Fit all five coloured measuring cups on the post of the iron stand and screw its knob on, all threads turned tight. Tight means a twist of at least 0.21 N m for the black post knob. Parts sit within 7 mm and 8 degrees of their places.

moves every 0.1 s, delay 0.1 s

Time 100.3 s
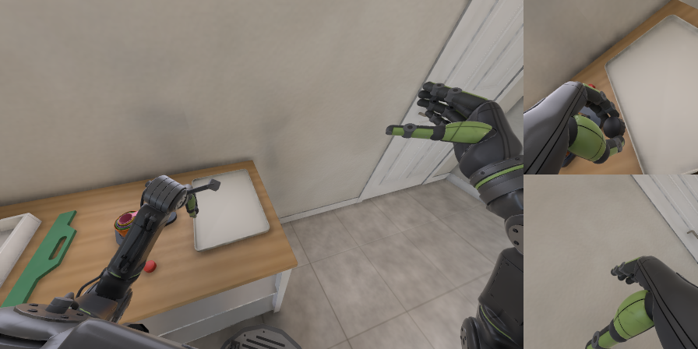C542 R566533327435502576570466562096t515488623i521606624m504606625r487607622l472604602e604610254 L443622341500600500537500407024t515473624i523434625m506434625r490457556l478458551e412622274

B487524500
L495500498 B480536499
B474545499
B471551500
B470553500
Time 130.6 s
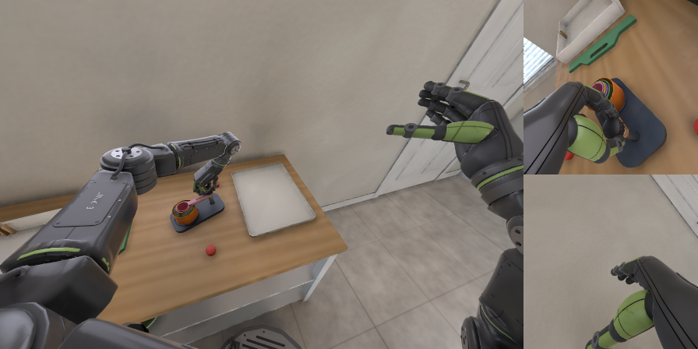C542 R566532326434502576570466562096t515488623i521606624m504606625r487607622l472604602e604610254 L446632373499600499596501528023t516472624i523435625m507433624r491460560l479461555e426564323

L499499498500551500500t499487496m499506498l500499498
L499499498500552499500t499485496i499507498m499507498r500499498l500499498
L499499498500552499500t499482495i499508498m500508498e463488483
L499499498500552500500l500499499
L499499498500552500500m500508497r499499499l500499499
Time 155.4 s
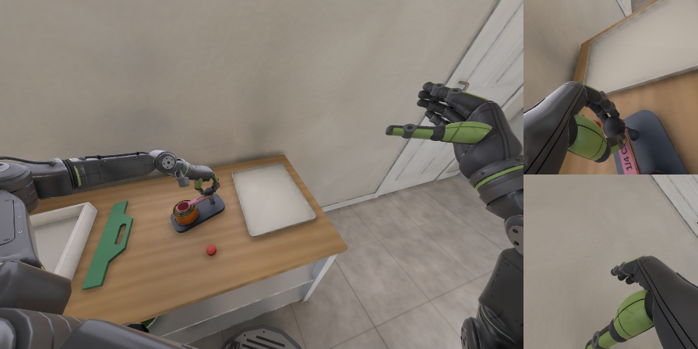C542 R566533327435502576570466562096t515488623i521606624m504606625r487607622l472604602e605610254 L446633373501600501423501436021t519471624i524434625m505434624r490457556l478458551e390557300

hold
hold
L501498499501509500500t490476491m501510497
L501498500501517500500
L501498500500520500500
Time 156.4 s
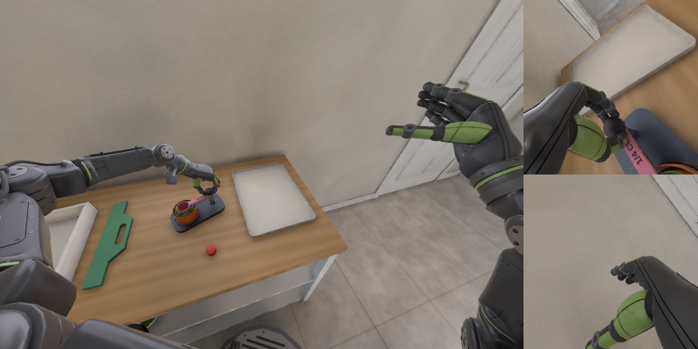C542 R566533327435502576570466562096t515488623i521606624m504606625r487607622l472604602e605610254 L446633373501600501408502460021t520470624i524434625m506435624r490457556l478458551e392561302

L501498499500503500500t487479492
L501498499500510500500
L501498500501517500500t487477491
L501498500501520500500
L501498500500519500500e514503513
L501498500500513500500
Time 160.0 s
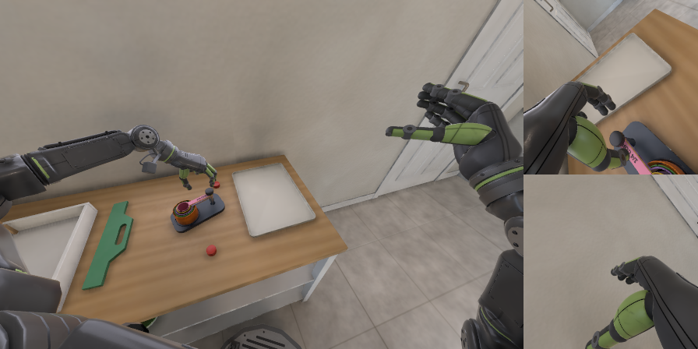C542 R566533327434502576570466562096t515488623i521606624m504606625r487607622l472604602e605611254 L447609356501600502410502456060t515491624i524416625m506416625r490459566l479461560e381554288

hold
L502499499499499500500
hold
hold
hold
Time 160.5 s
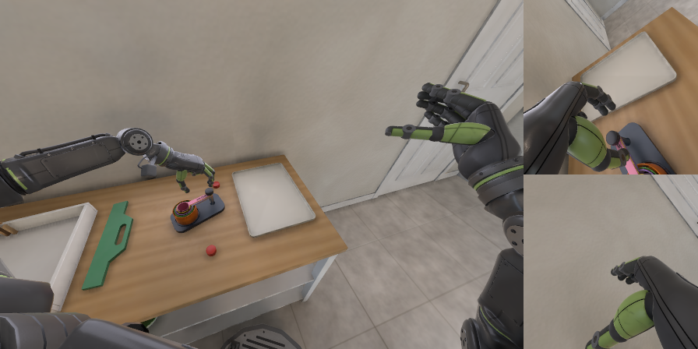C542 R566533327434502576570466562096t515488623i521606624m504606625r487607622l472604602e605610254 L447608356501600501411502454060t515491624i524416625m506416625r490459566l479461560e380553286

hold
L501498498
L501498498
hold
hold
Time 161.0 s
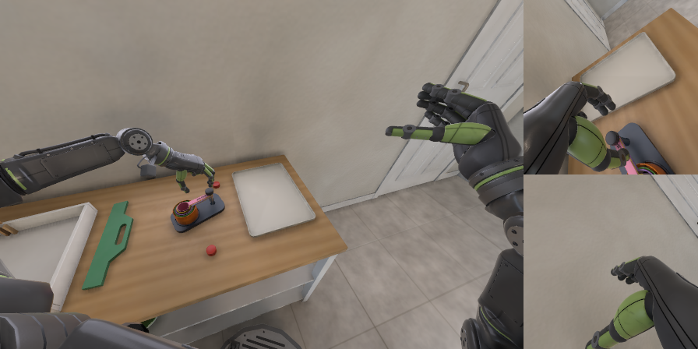C542 R566533327435502576570466562096t515488623i521606624m504606625r487607622l472604602e605610254 L447608355501600501411502454060t515491624i524416625m506416625r490459566l479461560e380553286

hold
hold
hold
hold
hold
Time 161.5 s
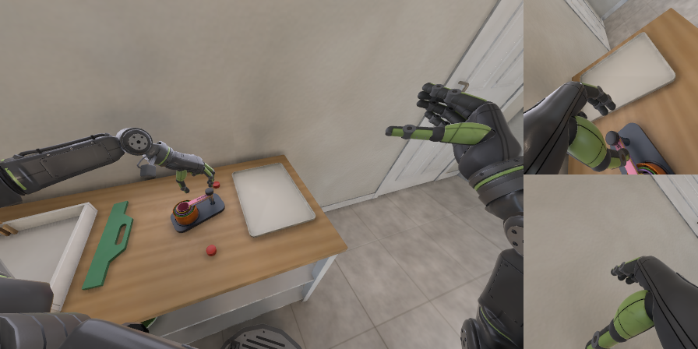C542 R566533327435502576570466562096t515488623i521606624m504606625r487607622l472604602e605610254 L447608355501600501411502454060t515491624i524416625m506416625r490459566l479461560e380553286

done
